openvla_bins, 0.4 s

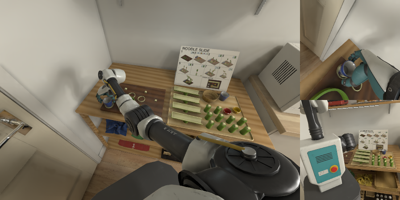R -284 5 768, -1 65 76, -100 -2 1, 71, tips 15 4 125, 24 90 126, 6 89 126, -10 41 64, -22 39 58. Base. Head -29 47. Camera 1450, 2 -66 -75

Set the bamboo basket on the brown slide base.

128 112 110 128 128 128 188 128 128 128 128 128 128 128 128 128 128 128 129 128 128 129 128 128 128 128 128
